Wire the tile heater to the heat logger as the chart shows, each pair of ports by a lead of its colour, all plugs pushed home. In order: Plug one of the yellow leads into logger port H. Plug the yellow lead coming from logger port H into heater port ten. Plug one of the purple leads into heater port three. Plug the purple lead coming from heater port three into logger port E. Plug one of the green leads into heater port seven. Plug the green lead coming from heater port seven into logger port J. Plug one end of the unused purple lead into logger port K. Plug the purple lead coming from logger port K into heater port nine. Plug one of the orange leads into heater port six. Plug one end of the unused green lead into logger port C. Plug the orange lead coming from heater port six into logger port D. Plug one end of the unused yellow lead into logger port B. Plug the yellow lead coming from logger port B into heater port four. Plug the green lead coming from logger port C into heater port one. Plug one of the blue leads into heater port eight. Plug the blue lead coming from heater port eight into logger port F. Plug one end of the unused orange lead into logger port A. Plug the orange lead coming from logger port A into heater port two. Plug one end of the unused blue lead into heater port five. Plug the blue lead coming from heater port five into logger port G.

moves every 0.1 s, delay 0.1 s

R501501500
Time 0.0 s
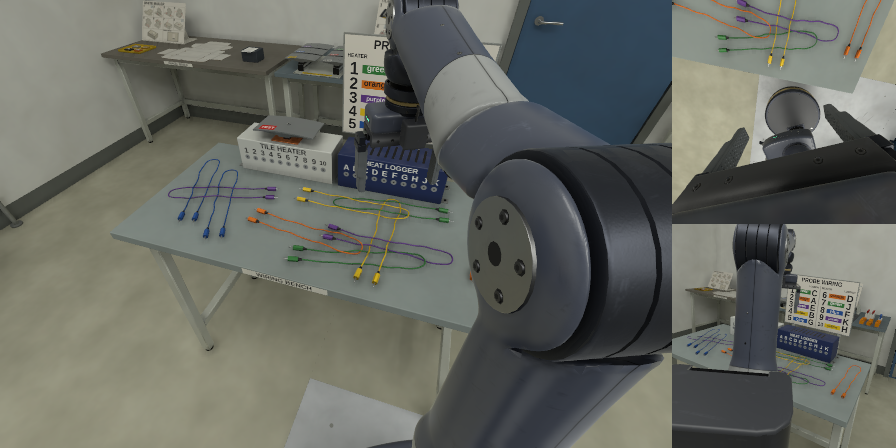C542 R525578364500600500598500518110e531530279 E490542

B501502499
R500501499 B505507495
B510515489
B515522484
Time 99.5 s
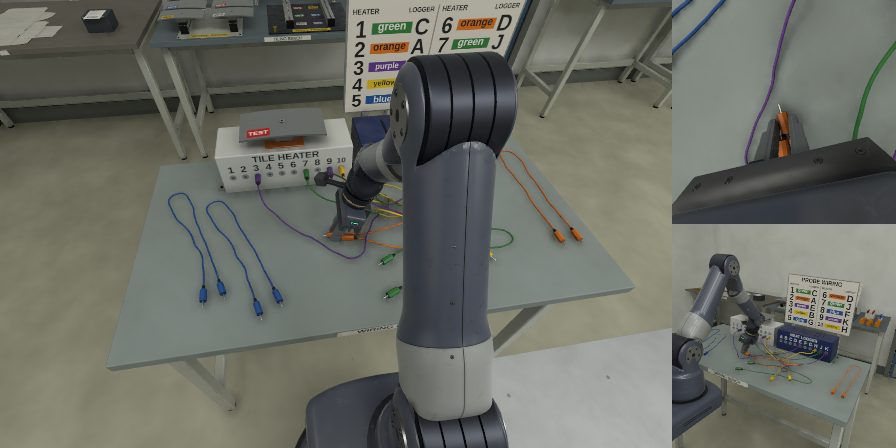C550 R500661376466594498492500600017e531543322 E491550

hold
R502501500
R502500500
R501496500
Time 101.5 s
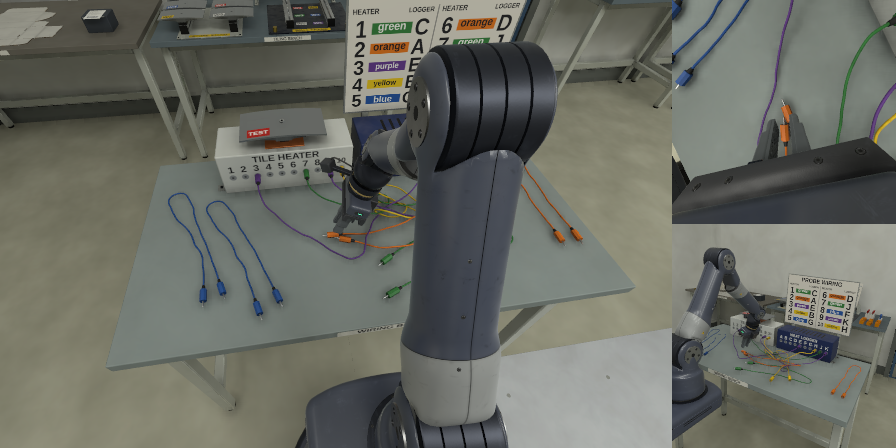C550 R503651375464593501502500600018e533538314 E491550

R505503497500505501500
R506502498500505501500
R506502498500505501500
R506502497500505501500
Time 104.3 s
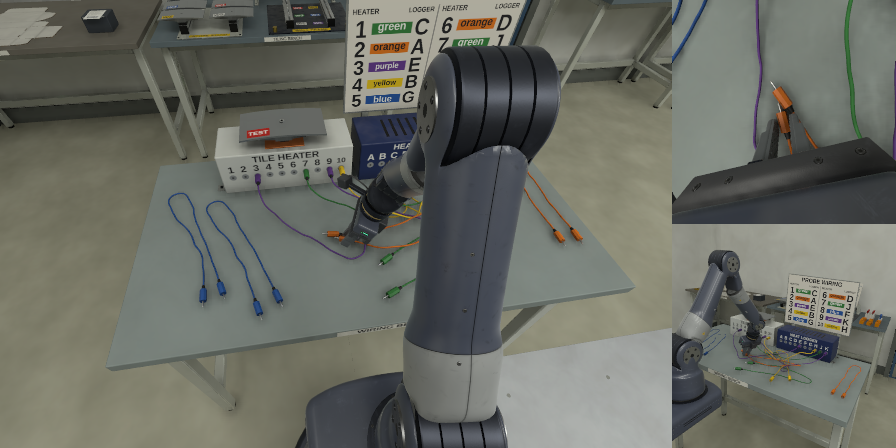C550 R508661373460591509522500598018e536539317 E491550

hold
hold
hold
hold
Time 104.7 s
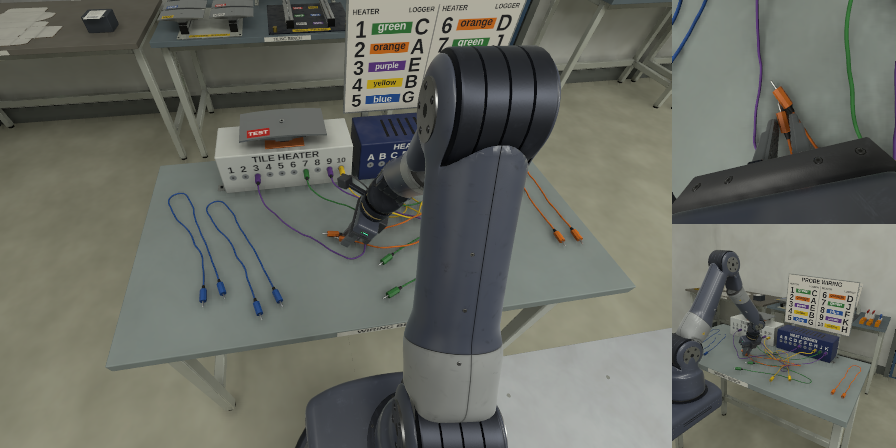C550 R508661373460591509522500597018e536539317 E491550

hold
hold
hold
hold
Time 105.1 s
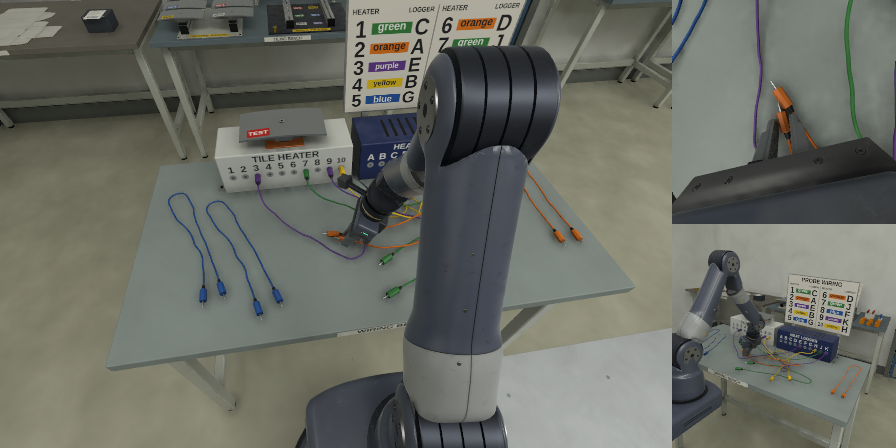C550 R508661373460591509522500597018e536539317 E491550

R501501500500500500482
hold
hold
hold
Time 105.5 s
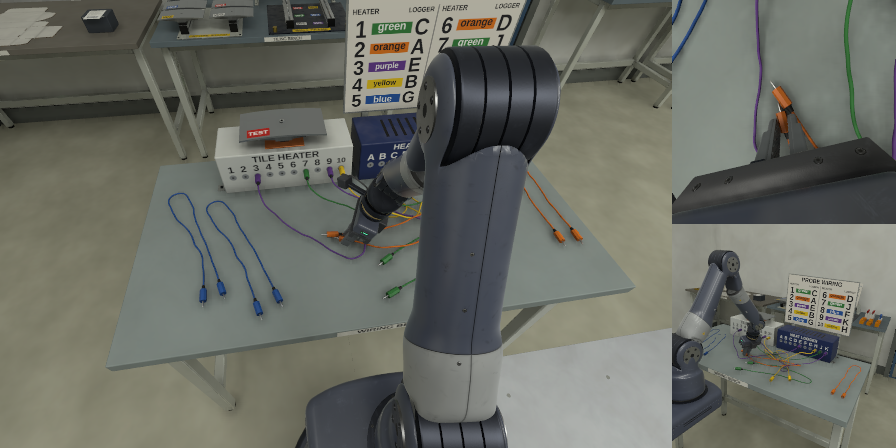C550 R508661373460591509522500597013e536539317 E491550

hold
hold
R502495500
R502488500
R501480499
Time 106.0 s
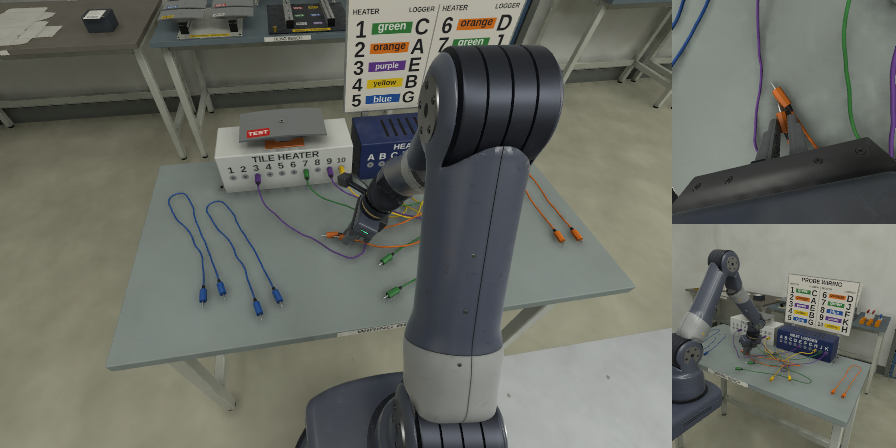C550 R508660373460591509522500597013e536539316 E491550

R501473499
R501470499
R501471500
R501477500
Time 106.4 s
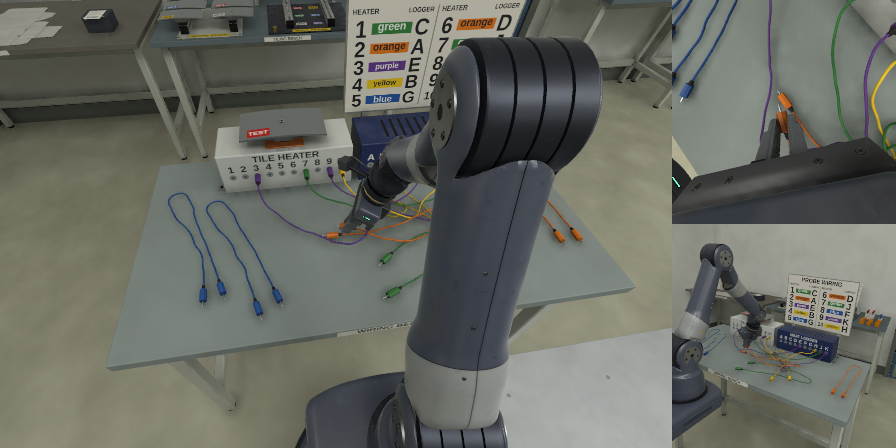C550 R508647373461591509522500597013e537534309 E491550

R502486500
R502493500
hold
hold
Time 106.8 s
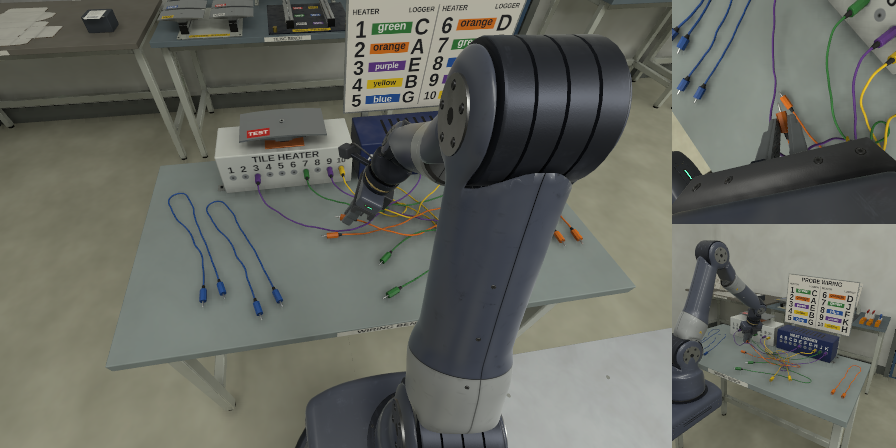C550 R508641373460591509522500597013e537532304 E491550

hold
hold
hold
R496497501
R490494502
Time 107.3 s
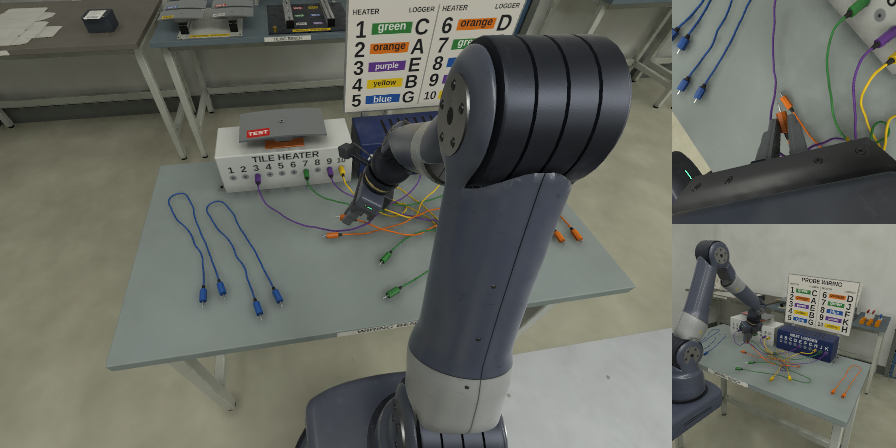C550 R508641373460591509522500597013e537532304 E491550

R485491503
R484490504
R486490504
R489492502
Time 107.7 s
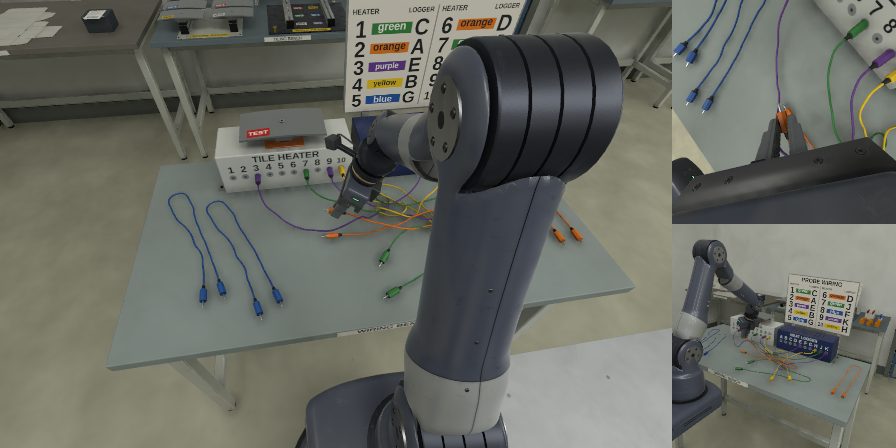C550 R501636375461591509522500597013e535532303 E491550

R494496501
hold
R501501500
hold
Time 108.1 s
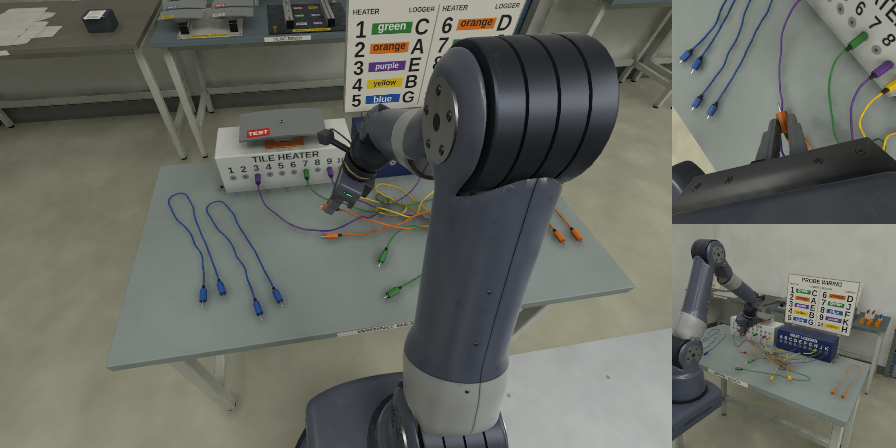C550 R498634375460591509522500597013e534532302 E491550

hold
hold
hold
hold
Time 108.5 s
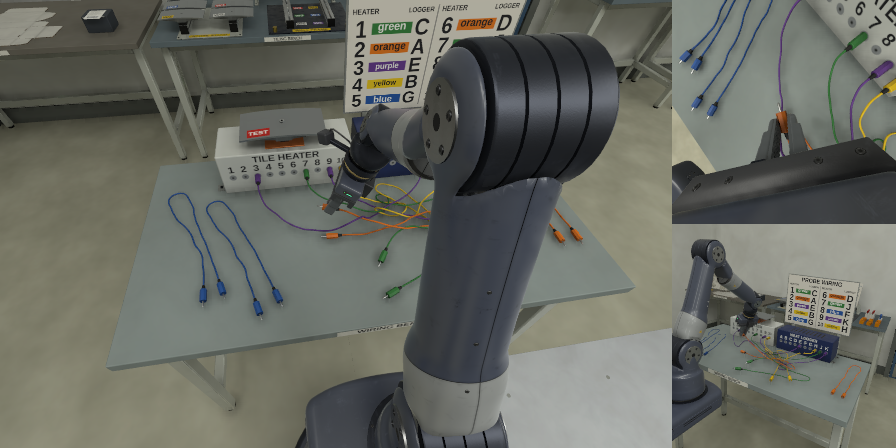C550 R498634375460591509522500597013e534532302 E491550

R500501503500505500500
R497501507500511500500
R490502516500519500500
R484502525501526500500
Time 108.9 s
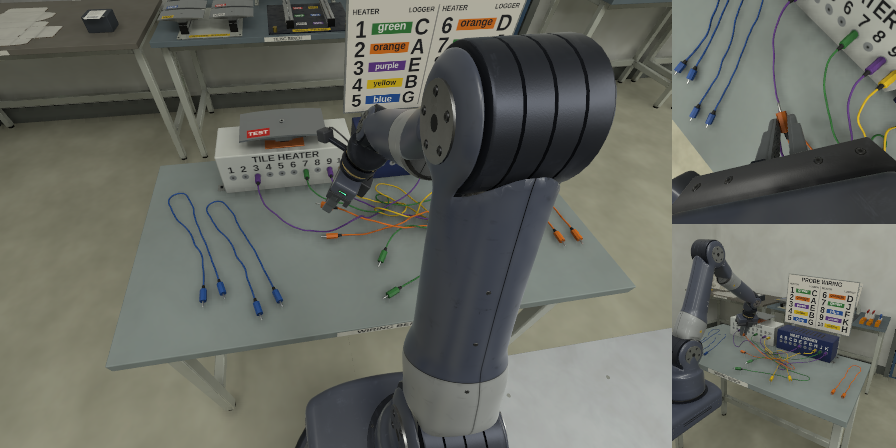C550 R497635377461591512530500595013e533532302 E491550

R480503531501531500500
R478503534500533500500
R478503534500533500500
R479503534501533500500
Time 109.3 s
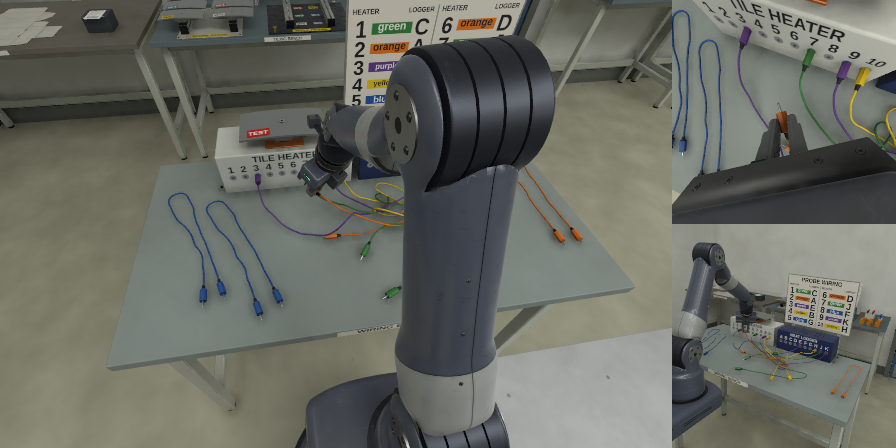C550 R487636392472592529573500569013e528534306 E491550

R479503534501533501500
R480506532501531501500
R483517528501526500500
R488527523500519500500
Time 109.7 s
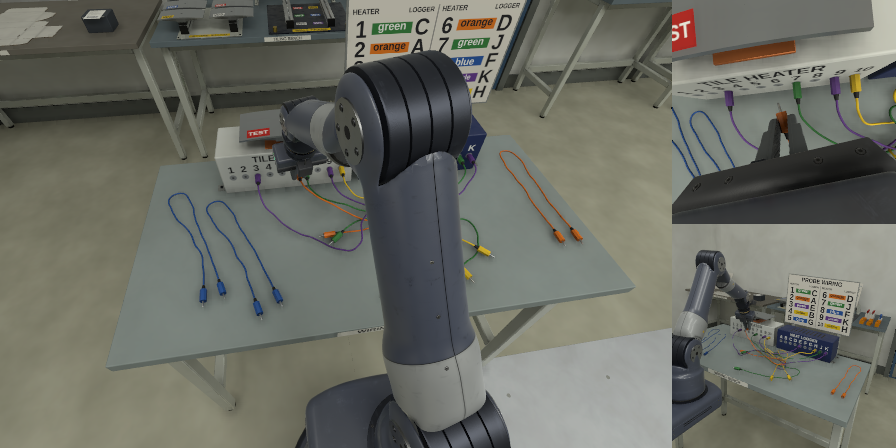C550 R478637405487591539595500533013e518540315 E491550

R495528514500511500500
R499521505
R501511500
hold
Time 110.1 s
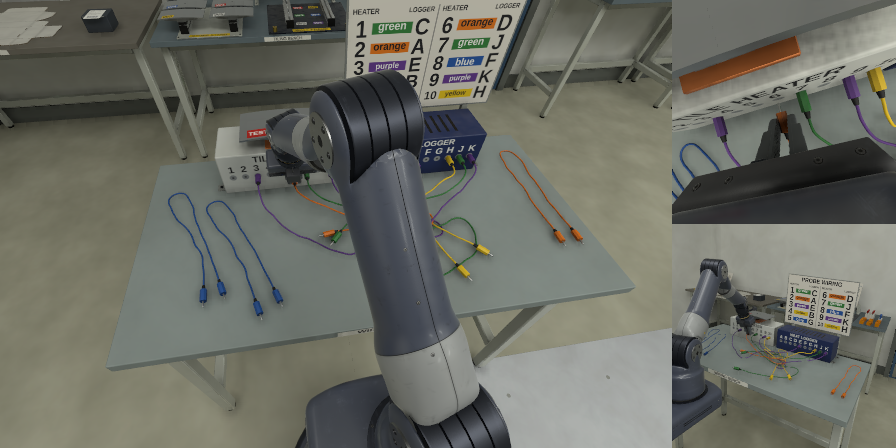C550 R475649411495591541599499515013e512548323 E491550

hold
hold
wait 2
R502499500
hold
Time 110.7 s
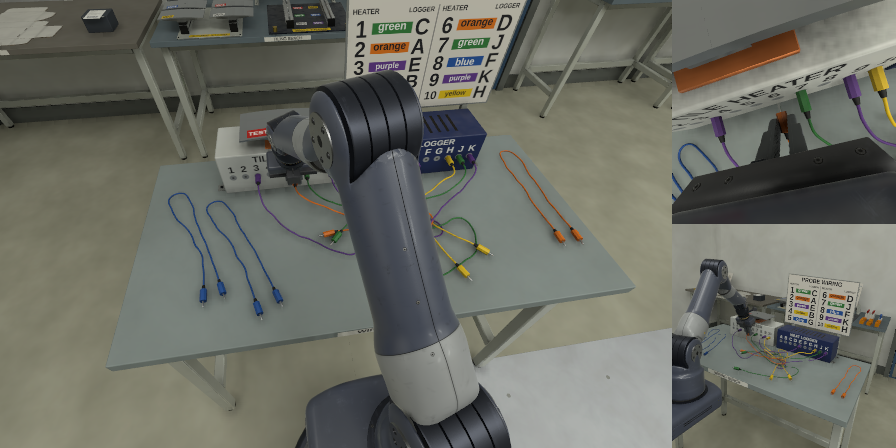C550 R475649411494591541599500515013e512549323 E491550

hold
hold
R501500500
R502500501
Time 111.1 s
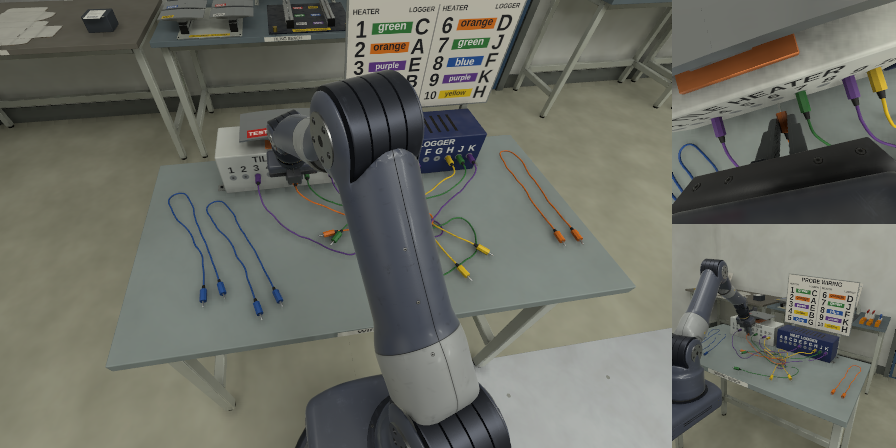C550 R475649411494591541599500515013e512549323 E491550

R502500503
R501500504
R500500505
R500500505
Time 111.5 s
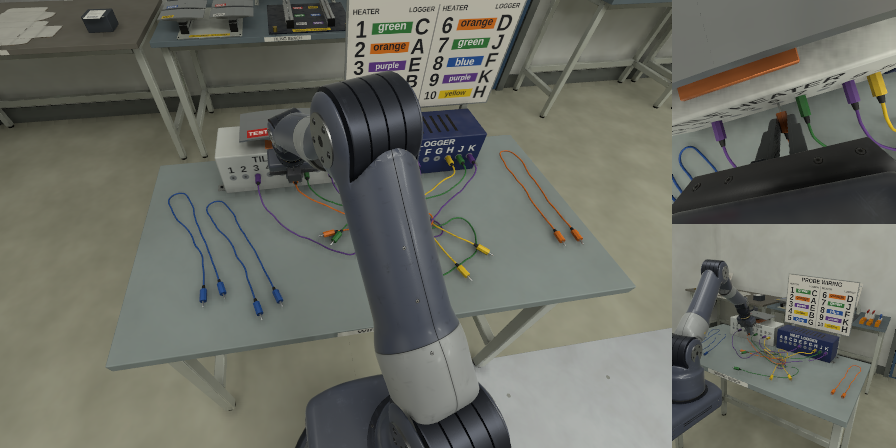C550 R475648413494591540599500515013e512549324 E491550

R501500506501500501500
R501500507
R500500507
R500500507
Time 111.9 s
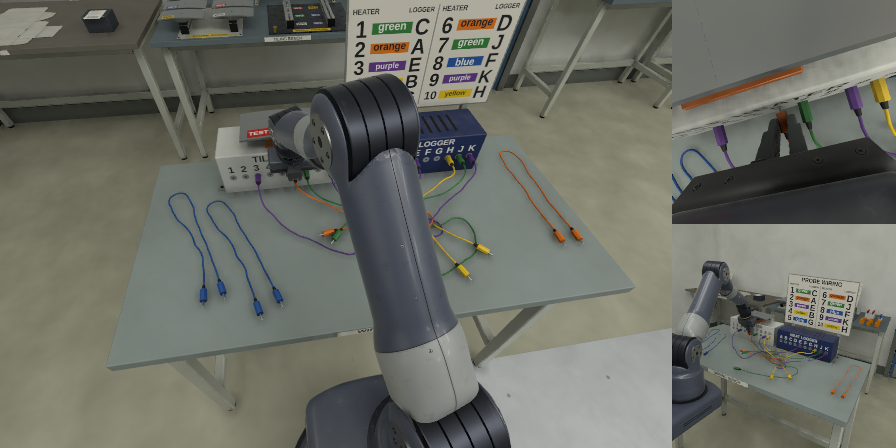C550 R475649415494592540599500515013e512551326 E491550

R500500508
R500500509
hold
R501500506
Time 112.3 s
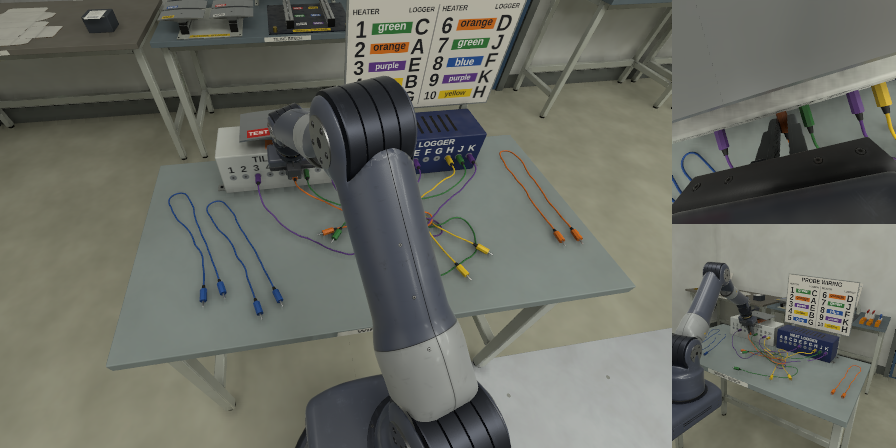C550 R474649417494592539599500515013e511552327 E491550

R501500507
R501500508
R500500509
R500500510
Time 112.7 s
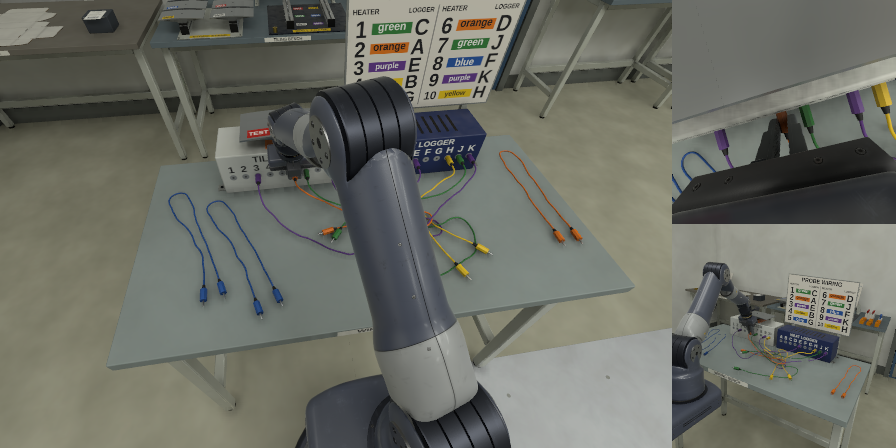C550 R474649417494592539599500515013e511552328 E491550

R500500511
R501501501500500500500
R501500501502500500500
hold
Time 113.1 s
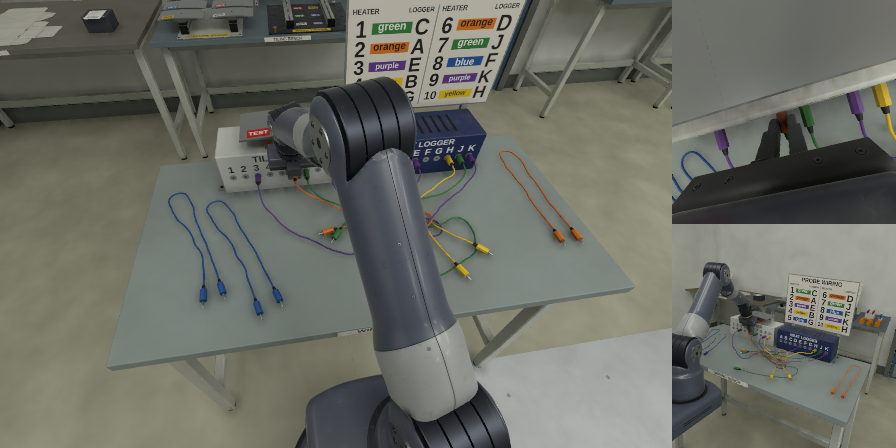C550 R474649416494592538599500515013e511552327 E491550

hold
hold
hold
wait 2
R501500499500500500500
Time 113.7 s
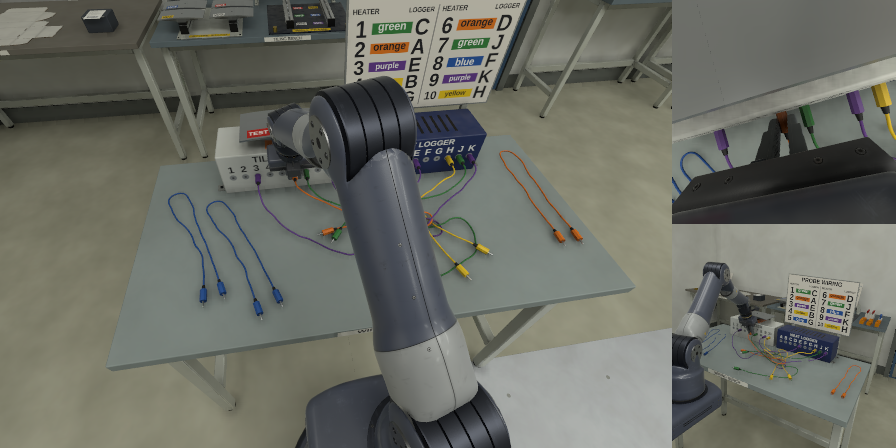C550 R474649416495592539599499515013e511552327 E491550

hold
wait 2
R501500499500500500510
R501500499500500500508
hold
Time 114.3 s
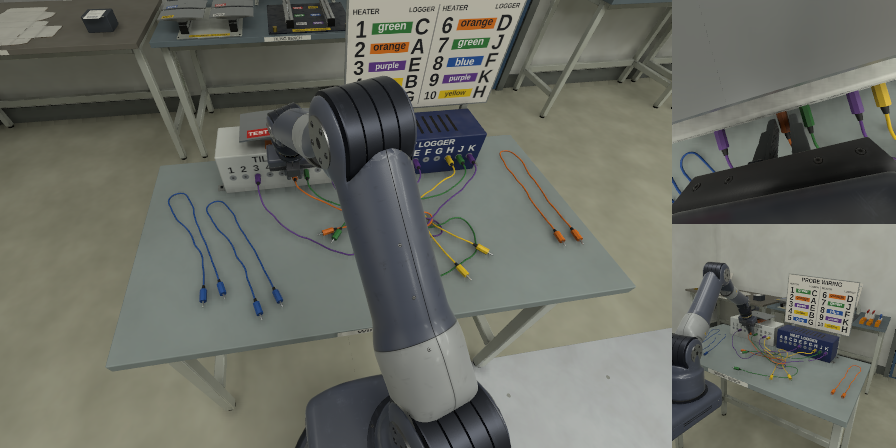C550 R474648416495592539599499515021e511552327 E491550

hold
hold
R502495499501500501500
R503487498502500501500
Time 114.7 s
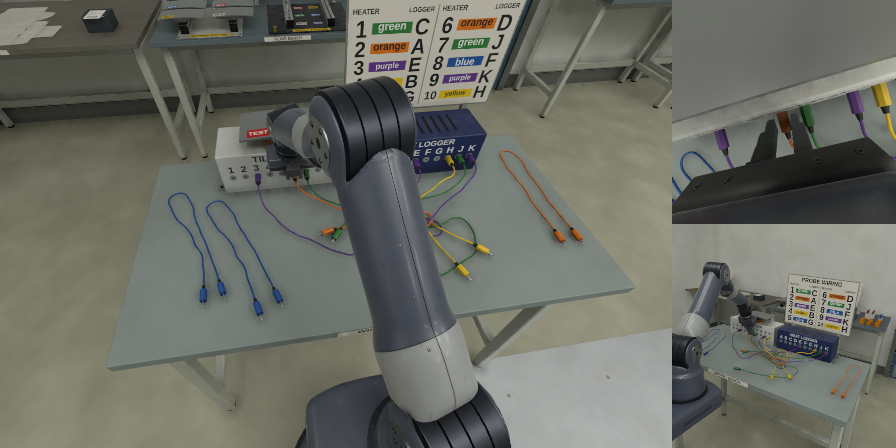C550 R474648416495592539599499515021e511552327 E491550

R503481490501493501500
R503480480500482500504
R506487476499474500500
R508495478499469500500
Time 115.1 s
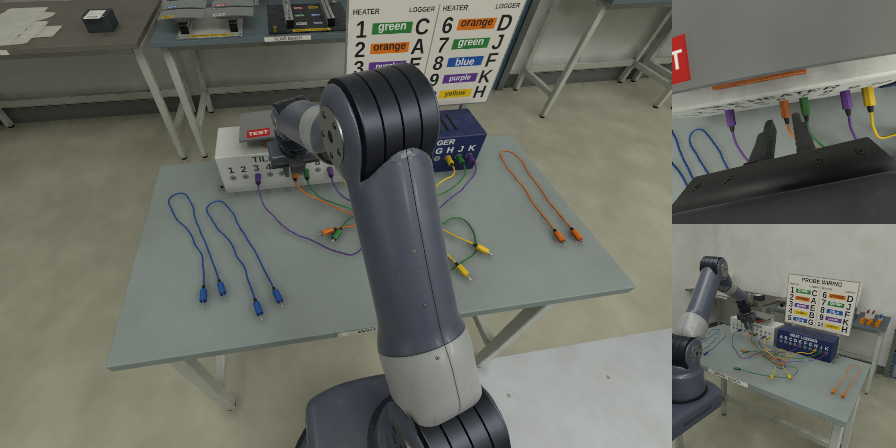C550 R475640410487591539595500532025e515546321 E491550

R510500481499467500500
R511501482499467500500
R511501483499467500500
R512501484499467500500
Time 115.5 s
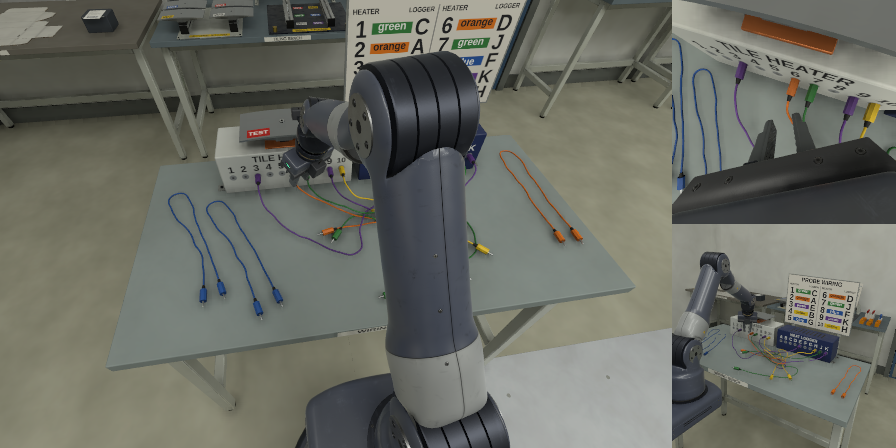C550 R479640402471592527568500573025e521542318 E491550

R513501484500466500500
R513501484500467499500
R513501483500467499500
R514501483499467500500
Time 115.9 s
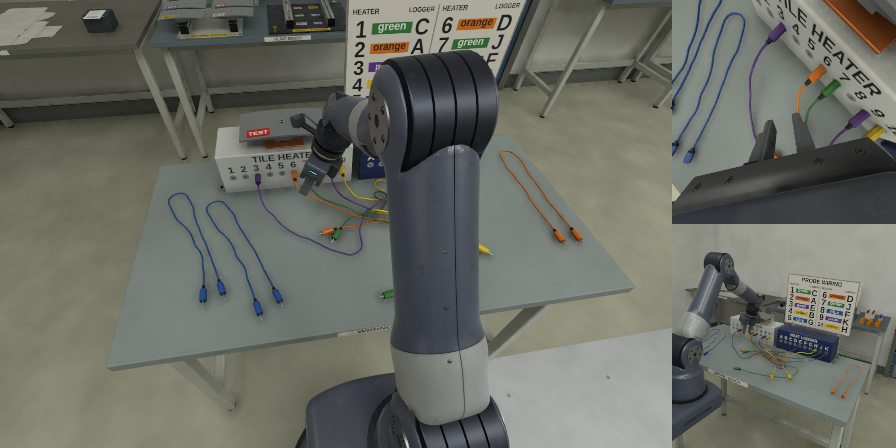C550 R484640395463592509524500597025e526542319 E491550

R515502483499467499500
R515503483500467499500
R516504484500468500500
R517505483500468500500
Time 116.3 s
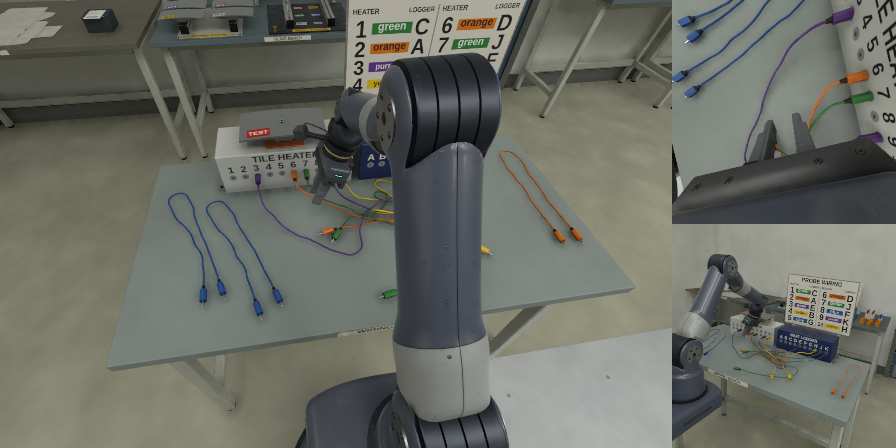C550 R489641389463593492480500598025e528543322 E491550

R517507483501467499500
R518509482501467499500
R519512482500469499500
R519514483500470499500
